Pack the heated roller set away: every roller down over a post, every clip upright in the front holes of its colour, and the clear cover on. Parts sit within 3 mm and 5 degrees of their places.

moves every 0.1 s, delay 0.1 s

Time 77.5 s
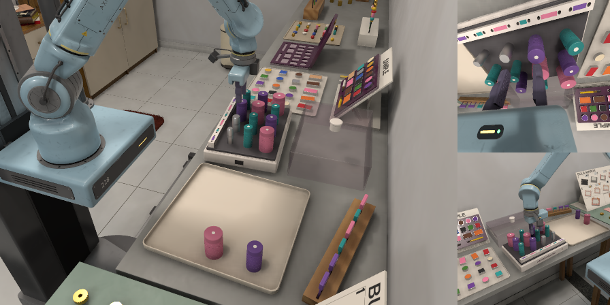C537 R509628486501600500526499597042e461520451

R492506444
R492506446
R492506445
R492506445
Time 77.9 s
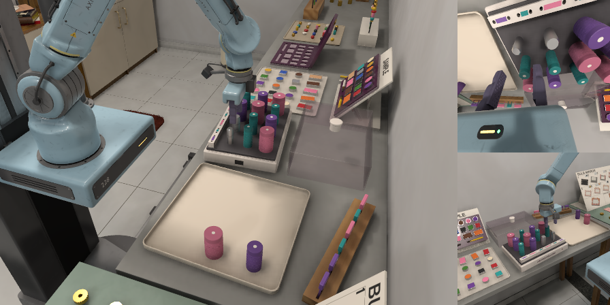C537 R506630462501600500526499597049e457517438

R492506444
R492506445
R492506445
R492506446
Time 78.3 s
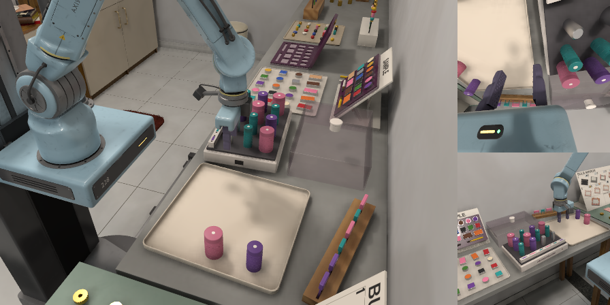C537 R502632438501600500526499597049e454516426

R492505445e492504468
R493506446e492505467
R493506445
R493506446
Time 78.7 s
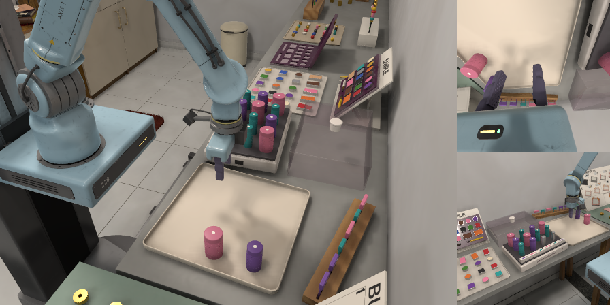C537 R499635414501600500526499597049e450518412

R492506446
R492506447
R493510455
R495514465
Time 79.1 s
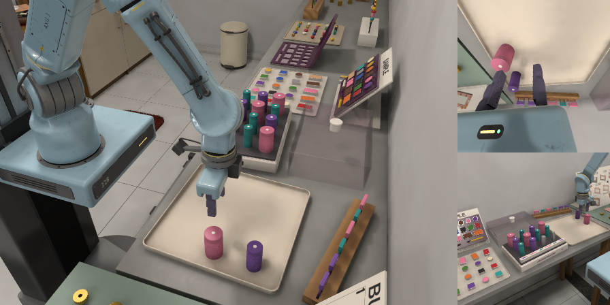C537 R496637390501600500526499597049e446521399

R498510481
hold
hold
hold
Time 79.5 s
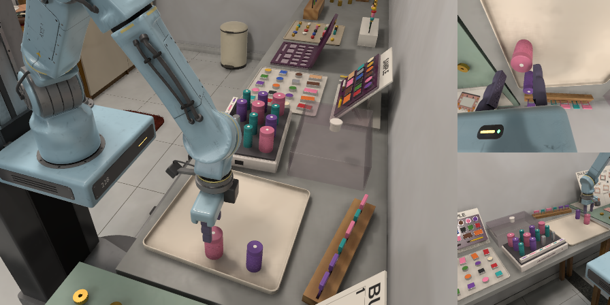C537 R494641381501600500526500597049e446525393

R500507500
R501515500
R501521500
R500522500500500500460
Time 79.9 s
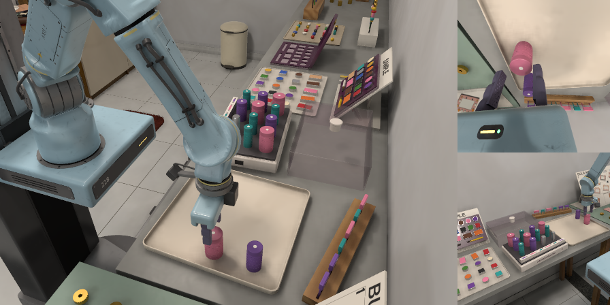C537 R494644381501600500526500597049e448527392

R500515499500500500460
R500506499500500500460
R499501499499500500460
R499501500499500500490
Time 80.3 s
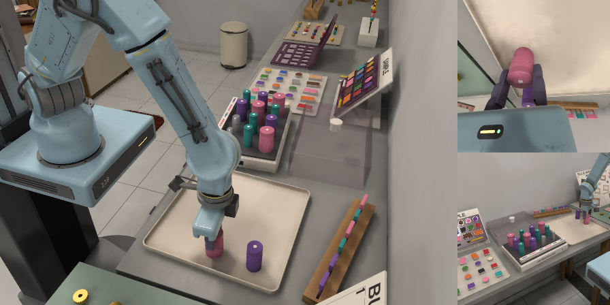C537 R495651380501600500526500597037e452530390

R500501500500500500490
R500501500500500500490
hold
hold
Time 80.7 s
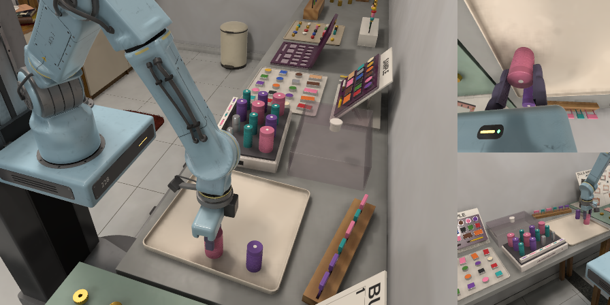C537 R494651380501600499526500597036e452530391

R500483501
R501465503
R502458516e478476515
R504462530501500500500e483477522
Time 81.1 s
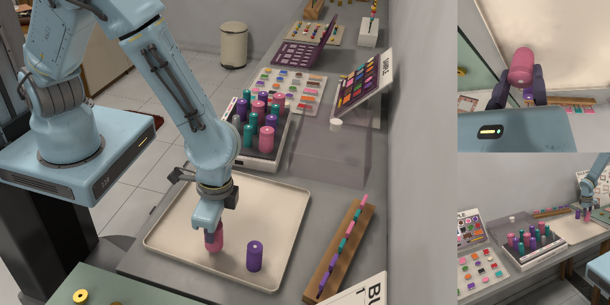C537 R494643381501600499526501597037e448526393

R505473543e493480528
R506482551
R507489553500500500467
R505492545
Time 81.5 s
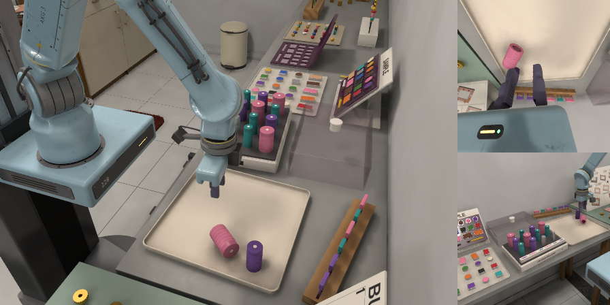C537 R496631398501600500526500597027e444517405

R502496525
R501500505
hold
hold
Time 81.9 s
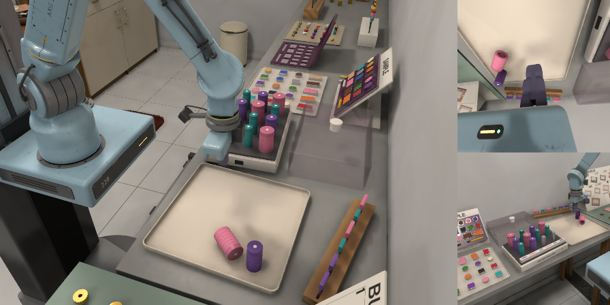C537 R498629410501600500526500597000e445515411

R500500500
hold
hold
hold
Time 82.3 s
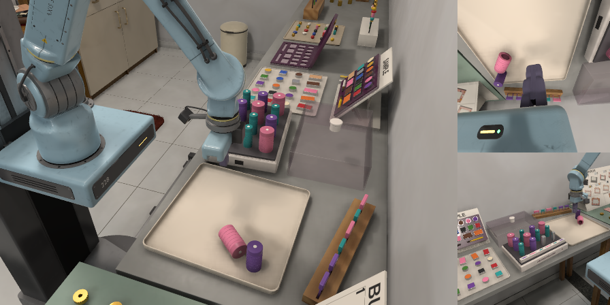C537 R498629410501600500526500597000e445515411

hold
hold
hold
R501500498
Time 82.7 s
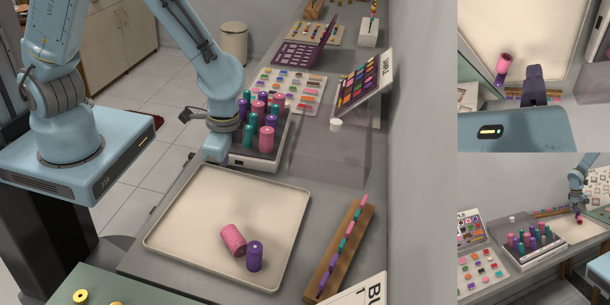C537 R498629410501600500526500597000e445515411

R505502488
R511504475500500500540
R515506465500500500540
R518507459500500500540
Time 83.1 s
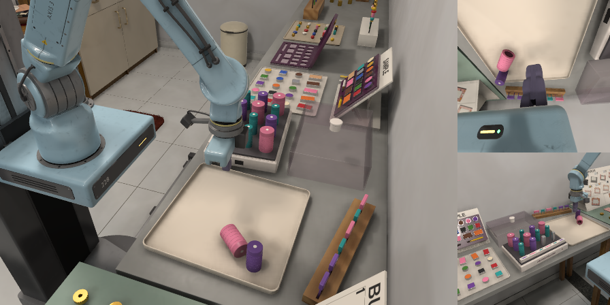C537 R500630404501600500526500597000e446517408

R519507457500500500532
R518508457
R518510458
R518513459
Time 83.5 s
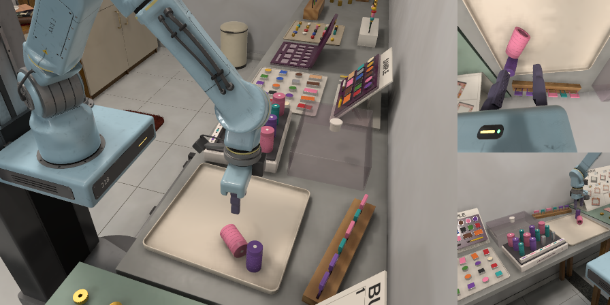C537 R508633386501600500526500597042e450524398

R514518469500500500500
R508520481
R504514491
hold
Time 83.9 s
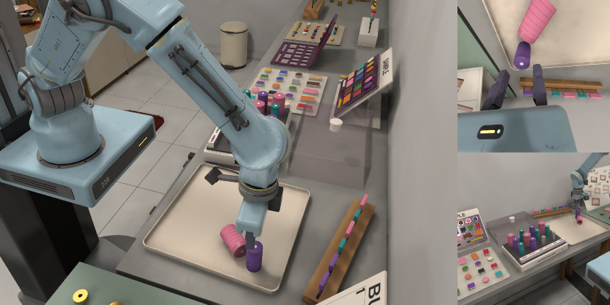C537 R514640372501600500526500597042e455534389

hold
hold
R500507500
R500515500
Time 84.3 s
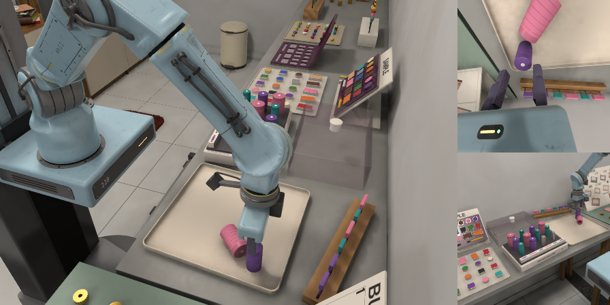C537 R514641372501600500526500597042e456535389

R500521499
R500522499500500500460
R500515499500500500460
R499506499500500500461
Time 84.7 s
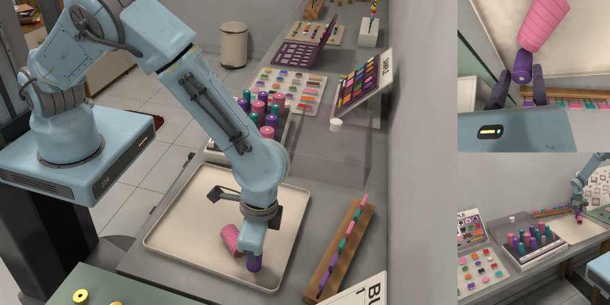C537 R514650371501600500526500597033e459540387

R499501500
hold
hold
R500483501
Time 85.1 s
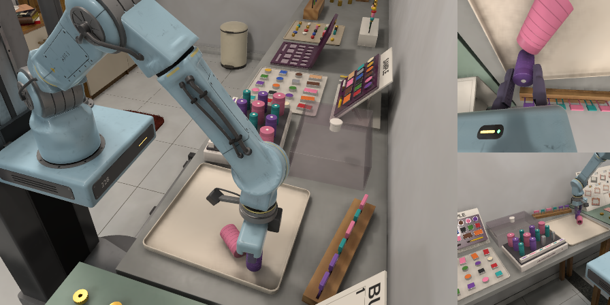C537 R514651371501600500526500597029e459540386

R500465503
R499453510e482473513
R498451518e481471517
R496454528e482470523
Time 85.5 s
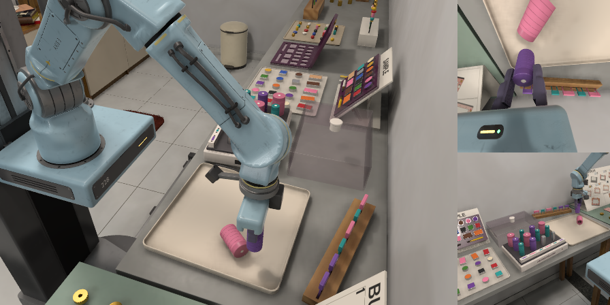C537 R514635374501600500526500597029e454533390

R495462537
R494471545
R493478550
R492485553
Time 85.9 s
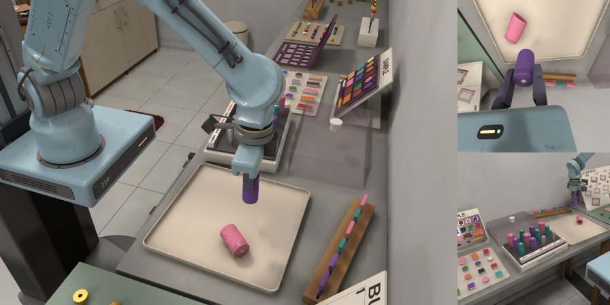C537 R512619391501600500526500597029e447520402

R493491554
R493495554
R492497553
R492498555
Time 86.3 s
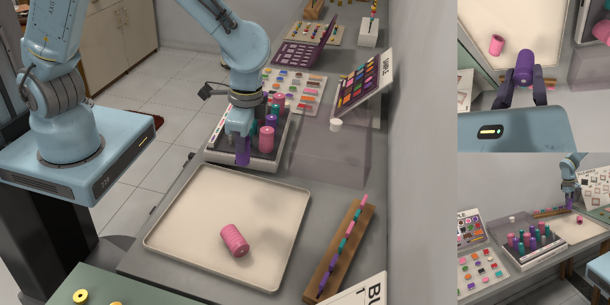C537 R508616415501600500526500597029e444513414

R493498555
R493498554
R492498555e501497520
R492499554
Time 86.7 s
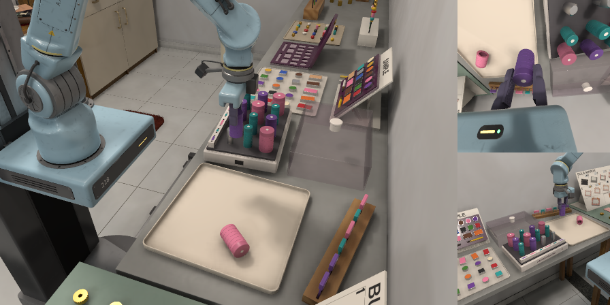C537 R505615440501600500526500597029e444510426

R493502551
R494511543
R496518531
R498514516
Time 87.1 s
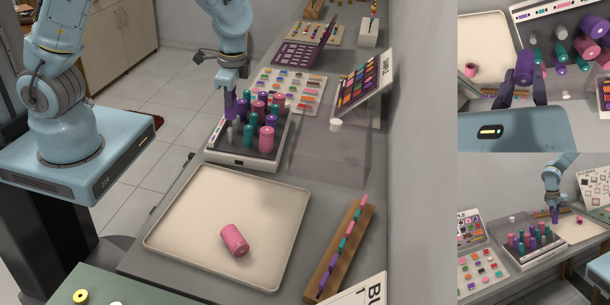C537 R502618460501600500526500597029e447510434

R499505506
hold
hold
hold
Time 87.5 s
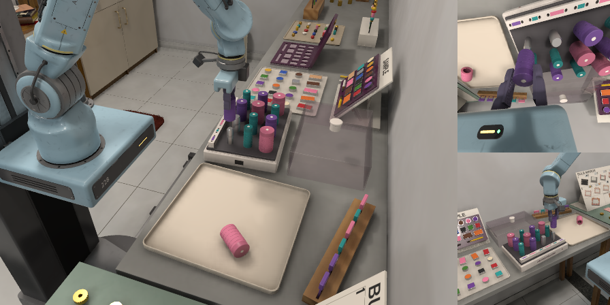C537 R501620463501600500526499597029e449512436

R500500500
R500505500
R501515500
R501521500
R500521499
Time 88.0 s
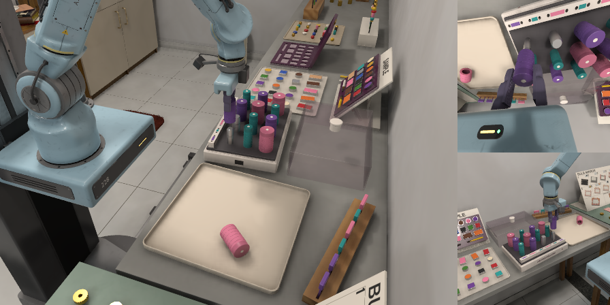C537 R502623463501600500526499597029e451513436

R499522500
R500527500
R501527500
R500520500
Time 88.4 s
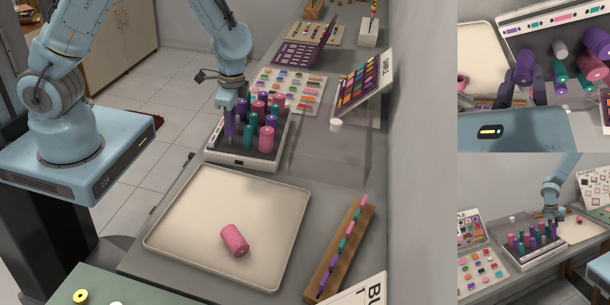C537 R502634463501600500526499597029e459518438

R499512500
hold
R500501500
hold
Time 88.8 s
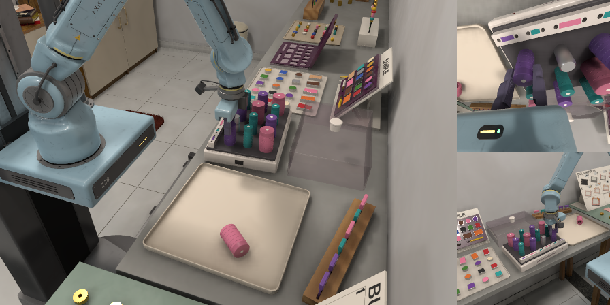C537 R502640463501600500526499597029e463521439

hold
R500500500500500499510
hold
hold
hold
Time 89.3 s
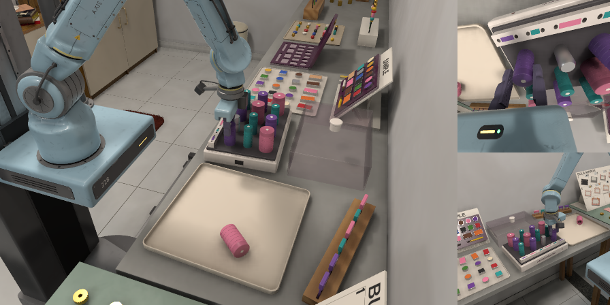C537 R502640463502600500526499597038e462521440

hold
hold
R501482500
R501466499500501501500
R500465486504505503500
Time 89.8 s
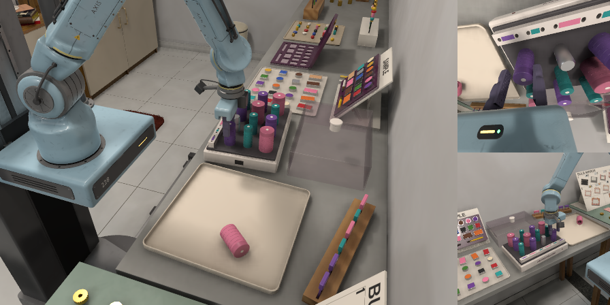C537 R502637463502600500526499597040e460519439

R502474472509509506513
R504488460511511507500
R504501456511512508500e501511452
R505509455511512509500
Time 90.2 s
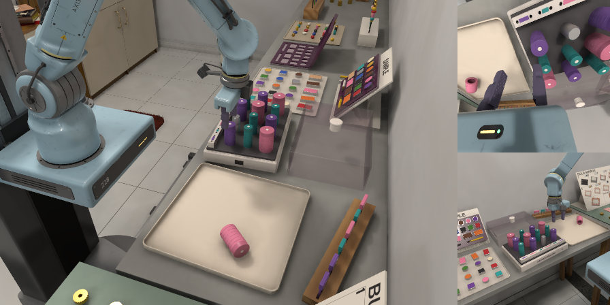C537 R502626452495599511537492593052e453515426

R504511454511512509500
R504511455511512510500
R504511454510512511500
R505511454510512511500
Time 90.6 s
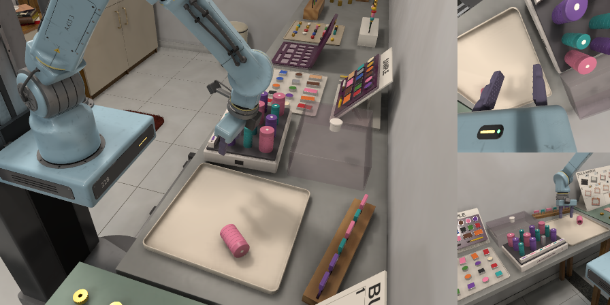C537 R504630432485595529555484582053e455524406

R504510456509511511500
R504510454509511512500
R505510455509511513500
R505510454508510513500
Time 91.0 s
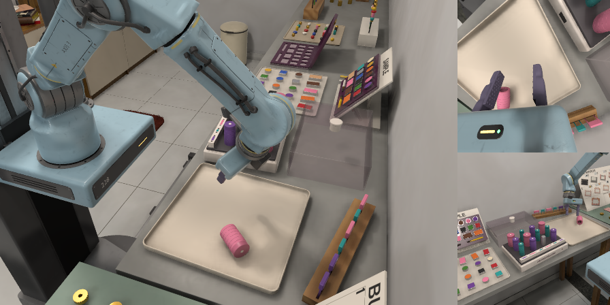C537 R506634412476586545571484568053e458536390

R505510455508509513500
R504511455508510514500e508542473
R504514456507509514500
R503520466506507511500
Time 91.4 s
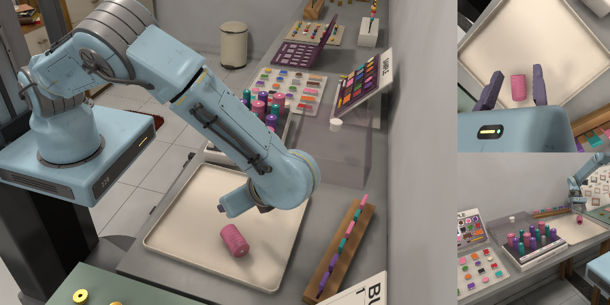C537 R508639392467573560583492555053e462552378

R503524480504504508500
R501516490502502504500
R500506498
hold
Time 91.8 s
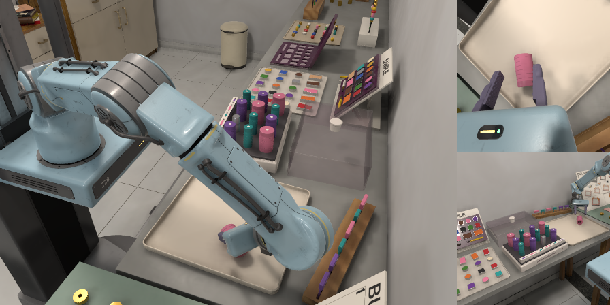C537 R509647381463564567588500548053e466568373

hold
R500506499
R499514499
R499524499500499500500
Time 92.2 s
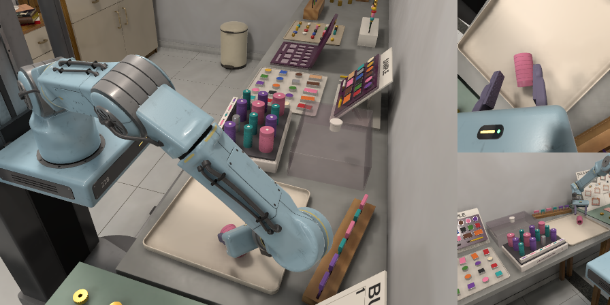C537 R509648381464565567588499548053e466569373

R499526500500499500460
R499519500500500500460
R499508499499500500460
R499502499499500500460
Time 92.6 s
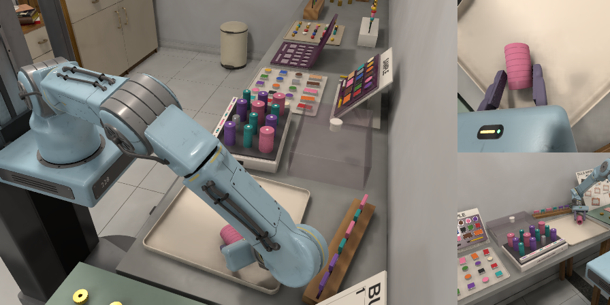C537 R509657381463564567587500549040e467575372

hold
hold
R499484501
R499468502
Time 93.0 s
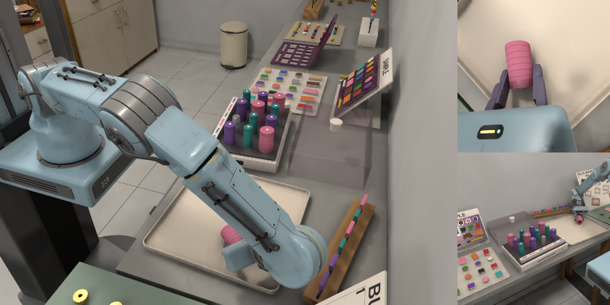C537 R508658380463565566587500549037e467575372

R499463504497500496500
R500472506494499492500e485463505
R500481506491498488500
R499488504489497486500
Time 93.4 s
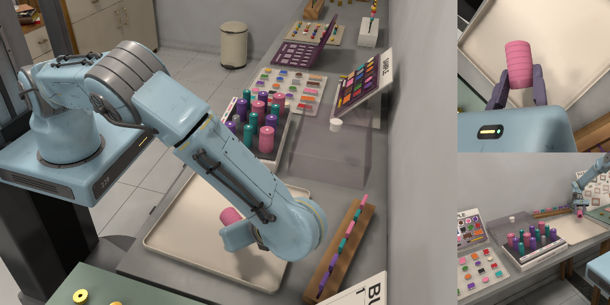C537 R508645382467570563587497549037e463561374

R500492505488497486500
R500494506488497486500
R499496507488497486500
R499497508487497486500
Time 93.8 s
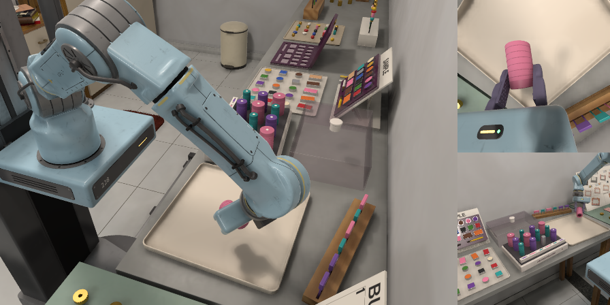C537 R508641385481585548583488555037e456546378

R499498509487497487500
R499500509487497487500
R499501508486497487500
R499502508486496487500
